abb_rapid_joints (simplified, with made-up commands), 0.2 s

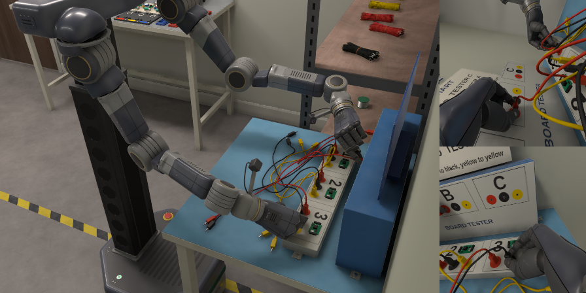R joints -11 25 33 68 38 -56 -4, 622 -151 49, 20 73 -65, 97 -26 1, 0, tips 17 39 123, 17 59 126, 7 45 63, -10 43 56, -22 41 51. L joints 1 50 4 36 73 -61 -130, 720 46 133, 70 -36 -62, 8 90 -42, 0, tips 15 -46 121, 16 -64 127, 7 -45 63, -10 -43 56, -22 -41 51. Torso joints 613. Base. Camera 850 -964 896, -39 70 -59, 89 45 -5
T_ROB_R: MoveAbsJ [-10.7,25.0,32.6,68.2,38.4,-55.9,-4.1], v10, fine, tool0;
T_ROB_R: g_MoveTo 0.0;
T_ROB_R: Set_thumb [16.7,39.4,123.1];
T_ROB_R: Set_index [16.7,58.7,125.7];
T_ROB_R: Set_middle [6.6,45.1,62.6];
T_ROB_R: Set_ring [-9.9,42.7,55.9];
T_ROB_R: Set_little [-22.2,41.4,50.7];
T_ROB_L: MoveAbsJ [0.5,49.9,3.8,36.0,73.4,-61.2,-129.7], v10, fine, tool0;
T_ROB_L: g_MoveTo 0.0;
T_ROB_L: Set_thumb [15.1,-45.6,121.0];
T_ROB_L: Set_index [15.9,-64.3,127.1];
T_ROB_L: Set_middle [6.9,-44.9,62.7];
T_ROB_L: Set_ring [-9.9,-43.1,56.1];
T_ROB_L: Set_little [-21.5,-41.2,51.3];
Set_torso [612.7];
Set_base [0.0,0.0,0.0];

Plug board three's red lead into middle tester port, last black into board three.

T_ROB_R: MoveAbsJ [-10.6,25.1,32.6,66.9,37.6,-55.6,-4.4], v50, fine, tool0;
T_ROB_R: Set_thumb [21.5,77.9,100.1];
T_ROB_R: Set_index [25.3,15.2,97.8];
T_ROB_R: Set_middle [6.5,45.1,62.5];
T_ROB_R: Set_ring [-9.9,42.9,55.8];
T_ROB_R: Set_little [-21.9,41.4,50.6];
T_ROB_L: MoveAbsJ [0.7,51.9,4.3,32.4,73.7,-60.0,-131.4], v80, fine, tool0;
T_ROB_L: Set_thumb [21.0,-77.9,100.2];
T_ROB_L: Set_index [26.6,-12.1,95.7];
T_ROB_L: Set_middle [6.8,-44.9,62.6];
T_ROB_L: Set_ring [-9.9,-43.2,55.7];
T_ROB_L: Set_little [-21.4,-41.8,51.3];
Set_base [-0.1,0.0,0.0];
